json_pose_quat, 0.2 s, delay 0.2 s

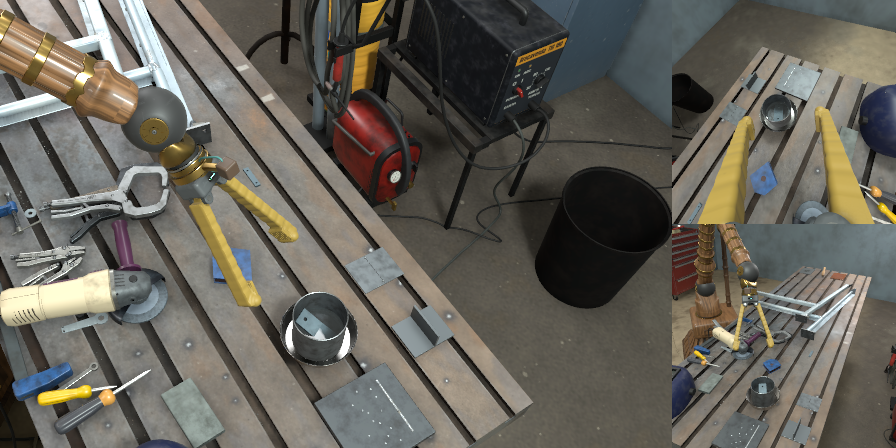R 1030 88 236, 58 -11 -81, -19 -98 0, 124. Camera 1195 -574 1247, -6 61 -79, 97 20 9
{"arm": {"position": [1.030, 0.088, 0.236], "rotation": [0.029, 0.946, -0.091, 0.309], "gripper": 0.124}}

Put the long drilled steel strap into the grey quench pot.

{"arm": {"rotation": [0.029, 0.947, -0.091, 0.306], "gripper": 0.140}}
